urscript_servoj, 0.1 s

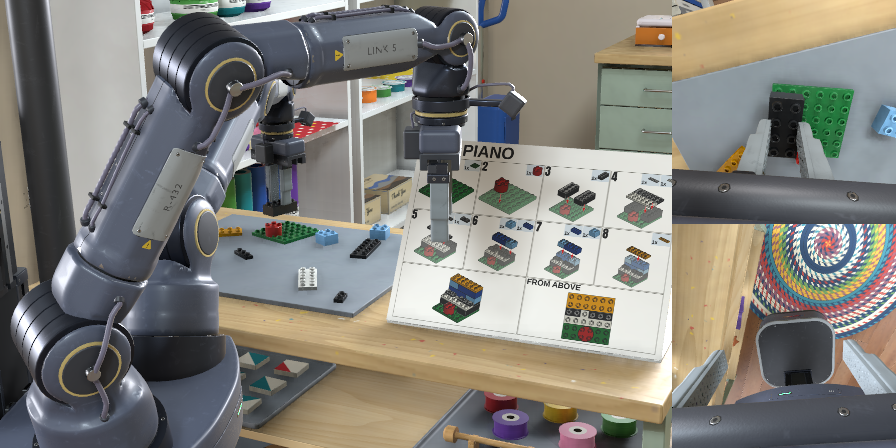R joints -36 39 5 65 -18 90 43, 440 40 257, 0 0 -100, 0 -100 0, 110. L joints 76 43 -25 37 17 82 -40, 90 808 76, 0 0 -100, 78 -62 0, 24. Torso joints 430. Base. Camera 494 -1295 642, -13 95 -28, 99 13 -3
servoj([-0.6360, 0.6756, 0.0853, 1.1338, -0.3076, 1.5788, 0.7487]) # right
rq_move(0) # right
servoj([1.3305, 0.7466, -0.4400, 0.6437, 0.2940, 1.4356, -0.6954]) # left
rq_move(198) # left
set_torso([0.430])
set_base([0.000, 0.000, 0.0000])

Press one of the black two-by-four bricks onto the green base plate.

servoj([1.3296, 0.7462, -0.4403, 0.6450, 0.2933, 1.4346, -0.6952]) # left
rq_move(254) # left
set_base([0.000, 0.000, -0.0005])
